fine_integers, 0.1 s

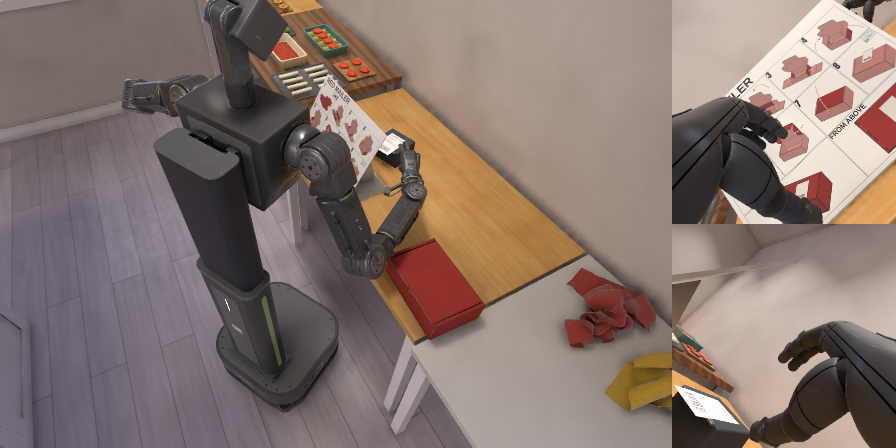R 510 -216 988, 69 49 -53, 43 31 85, 59, tips 13 3 105, 19 75 105, 5 76 105, -8 34 55, -18 33 50. L 382 169 980, 38 -32 -87, -67 56 -50, 70, tips 13 3 104, 17 -77 105, 4 -83 105, -10 -82 102, -23 -84 88. Base. Camera -488 -622 1884, 53 36 -77, 57 -82 1
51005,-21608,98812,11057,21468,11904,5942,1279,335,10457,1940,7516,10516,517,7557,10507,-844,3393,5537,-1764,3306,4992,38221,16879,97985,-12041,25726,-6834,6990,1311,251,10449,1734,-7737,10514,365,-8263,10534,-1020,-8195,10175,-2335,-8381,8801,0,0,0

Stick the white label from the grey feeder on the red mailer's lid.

52895,-18375,96264,10909,21278,12140,3851,1279,1571,10457,1998,6294,10524,517,6347,10508,-854,3396,5563,-1724,3267,5040,38218,16905,97979,-12040,25724,-6863,6175,1211,-280,10443,1734,-7193,10513,365,-7767,10534,-1020,-7603,10174,-2335,-8058,8936,-3,-4,1
